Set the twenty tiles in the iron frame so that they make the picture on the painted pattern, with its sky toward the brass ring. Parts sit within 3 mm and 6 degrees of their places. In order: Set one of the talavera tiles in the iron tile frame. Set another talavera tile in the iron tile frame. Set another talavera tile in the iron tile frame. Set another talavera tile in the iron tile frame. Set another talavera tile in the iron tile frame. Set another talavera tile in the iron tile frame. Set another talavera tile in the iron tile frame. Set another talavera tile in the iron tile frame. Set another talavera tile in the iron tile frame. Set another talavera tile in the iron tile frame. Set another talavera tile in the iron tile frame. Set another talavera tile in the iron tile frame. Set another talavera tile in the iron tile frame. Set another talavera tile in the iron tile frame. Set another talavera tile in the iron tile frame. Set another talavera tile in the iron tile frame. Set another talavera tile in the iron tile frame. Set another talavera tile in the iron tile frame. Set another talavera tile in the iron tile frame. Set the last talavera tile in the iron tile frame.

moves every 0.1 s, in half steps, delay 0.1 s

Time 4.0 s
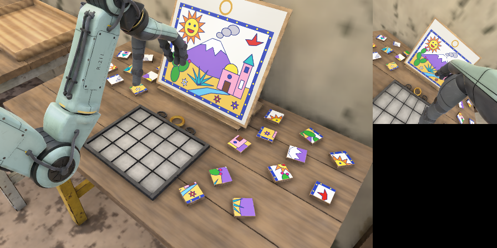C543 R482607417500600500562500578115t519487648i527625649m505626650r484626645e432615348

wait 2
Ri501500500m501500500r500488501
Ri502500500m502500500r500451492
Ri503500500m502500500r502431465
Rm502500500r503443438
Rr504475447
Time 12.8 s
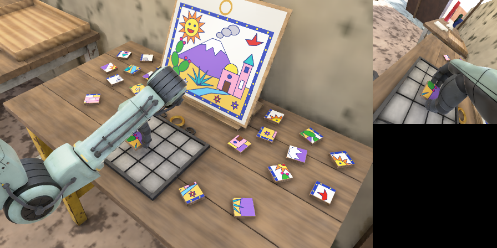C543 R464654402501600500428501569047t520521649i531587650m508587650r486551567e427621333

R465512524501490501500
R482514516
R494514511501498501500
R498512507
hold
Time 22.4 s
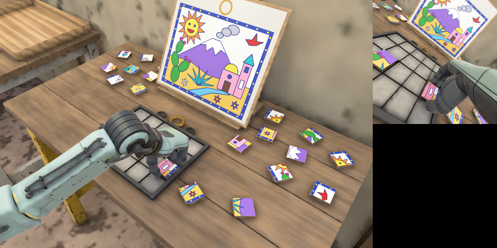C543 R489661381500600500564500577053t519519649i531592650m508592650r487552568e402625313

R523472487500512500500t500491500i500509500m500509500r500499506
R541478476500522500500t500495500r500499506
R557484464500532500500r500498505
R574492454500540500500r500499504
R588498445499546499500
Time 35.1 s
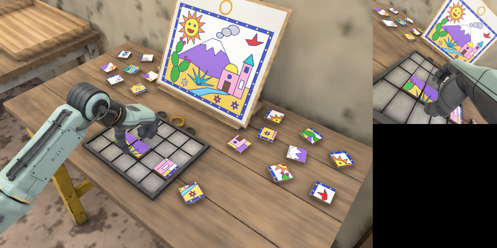C543 R466657401500600500564500576070t519511648i531601650m509601650r487549574e400625309

R477484561500506500500
R469492579499506501500r500500502
R465498592499506501500
R461498597500506500500r500500501
R461498597503508500500m499501500
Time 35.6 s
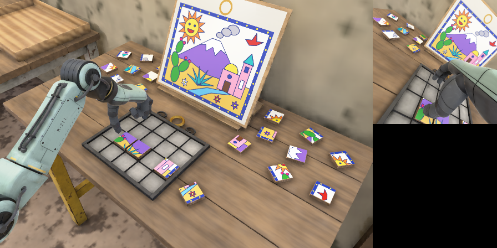C543 R459654422500600499569501573075t519509648i531603650m509603650r487549579e408625321

R463500596503508500500
R462500594501506501500
R462498594501506501500
R463498596500508500500
R461500597501508499500
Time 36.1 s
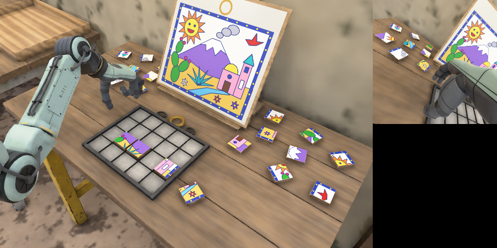C543 R448654448500600499574501567076t519509648i531603650m508604650r487548580e411621342

R461500597503506500500
R462498594503506500500
R463498596501506499500
R465500592501506499500
R466500588501508501500
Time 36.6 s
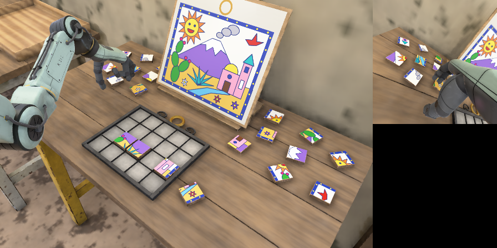C543 R437654475501600499578500562076t519509648i531603650m508604650r487548580e409611366

R474504575501506501500
R484506560503504500500
R494510538
R502512517
R507514505
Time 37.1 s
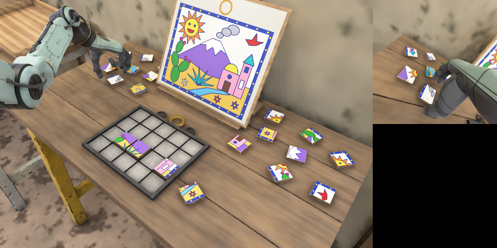C543 R432656492500600499581500559076t519509648i531603650m508604650r487548580e407598384

R508512500
R507508499
hold
hold
R499516499t500503500i500499500m500499500
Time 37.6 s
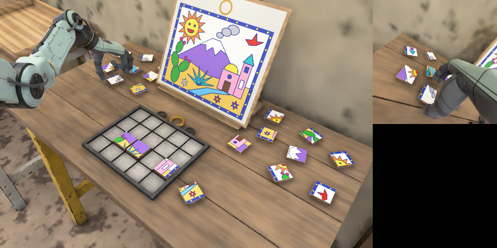C543 R433658492500600500581500559076t519509648i531603650m508604650r487548580e408597385

R497530497t500506500i500495500m500496500
R499532499t500509500i500492500m500492500
R500526500t500510500i500490500m500490500
R500514500t500511500i500489500m500489500
Rt500510500i500489500m500489500
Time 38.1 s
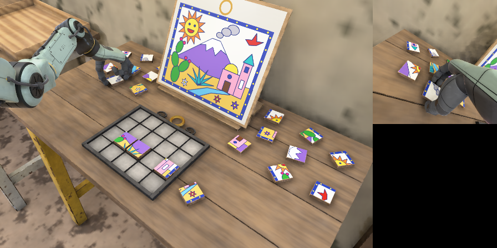C543 R433664492500600500581500559056t519519648i531593650m508594650r487548580e408597385

R499504499t500509500i500495500m500495500
Rt501500500i499499500m501500500
Rt501505499i499498499m500498499r500500498
Rt501510499i499495499m500496499r500500496
R499502499t501512498i499494499m500495498
R500488497t501513498i499493499m500494499r500500496
R503474497499502499500t501513498i500492499m500493499r500500497
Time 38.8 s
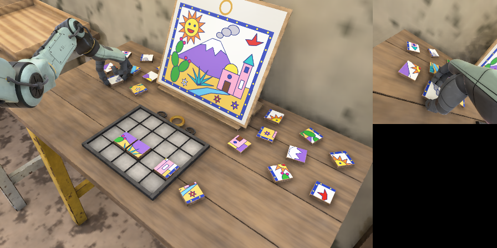C543 R433664492500600500581500559048t519522649i531589650m508589650r487549576e407597385

R508462490500506500500r500500497
R514458479500510500500r500501497
R527464464500520500500
R539474451500528500500i499493499r500501497
R551488434499536499500
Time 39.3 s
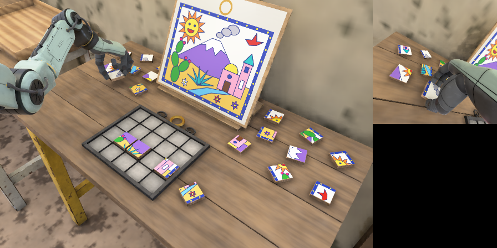C543 R436655487500600501586500551047t519522649i531588650m508589650r487549571e408600381

R560496424499544499500r500501497
R563500418499546501500
R563500418499546501500
R563500418497546500500
R563500418497548500500
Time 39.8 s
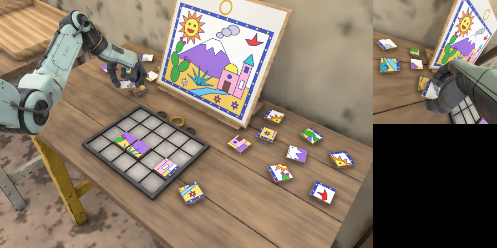C543 R452654467499600501599500514047t519522649i531588650m508589650r487551568e412607373

R562500419497548500500
R563500418499546499500
R563500418499546499500
R562500417497546500500
R563500418497546500500
